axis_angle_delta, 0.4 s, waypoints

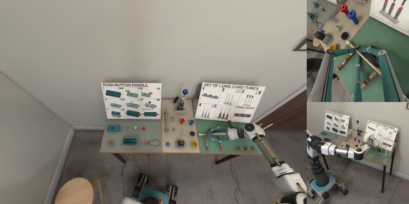R 596 -254 18, -1 70 -71, 41 -65 -64, 10, tips 0 -14 199, 9 5 199, -8 4 199. Base. Camera 145 12 1012, 51 17 -84, 32 -95 -1

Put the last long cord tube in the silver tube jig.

position: -0.1 0.0 0.9; rotation: 0.14 -0.90 -0.41 0.4; gripper: 0.0; thumb: 0.0 0.7 -0.2; index: -0.6 -0.3 -0.3; middle: 0.6 -0.3 -0.2
base: 0.0 0.0 0.0
